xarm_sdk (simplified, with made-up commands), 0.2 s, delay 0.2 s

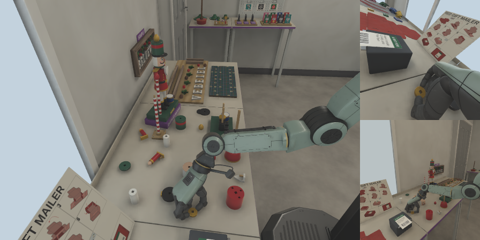R 653 229 -1, -13 14 -98, 73 68 0, 15, tips 22 31 128, 23 78 130, 8 52 89, -13 49 79. Base. Camera 584 652 739, 18 -77 -61, -98 -20 -3
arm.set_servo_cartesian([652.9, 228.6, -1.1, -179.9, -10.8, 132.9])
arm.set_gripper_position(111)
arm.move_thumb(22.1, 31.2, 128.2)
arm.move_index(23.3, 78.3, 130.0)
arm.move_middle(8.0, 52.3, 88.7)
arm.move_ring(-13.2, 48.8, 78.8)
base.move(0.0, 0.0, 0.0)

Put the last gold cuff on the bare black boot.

arm.set_servo_cartesian([653.0, 228.5, 11.9, -179.9, -10.8, 132.9])
arm.set_gripper_position(0)
arm.move_thumb(23.3, 47.0, 123.3)
arm.move_index(25.3, 64.2, 123.9)
arm.move_middle(8.0, 52.3, 81.6)
arm.move_ring(-13.2, 48.8, 72.8)
base.move(-0.1, 0.0, 0.0)
